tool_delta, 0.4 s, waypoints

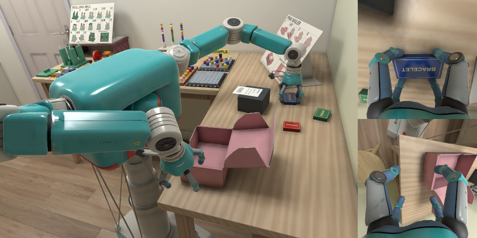R -40 473 499, 12 92 38, 85 -29 43, 89, tips 0 -52 123, 51 0 123, 0 51 123, -51 0 123. L 445 595 1058, 0 100 0, -46 0 89, 80, tips 0 48 123, 45 0 123, 0 -46 123, -44 0 123. Base. Camera 609, -6 52 85, 99 11 0

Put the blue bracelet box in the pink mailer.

R500499500501500500501t500500500i501500500m500500500r500500500 L500501501501500501482t500494500i488500499m500511499r510500499 B499500500
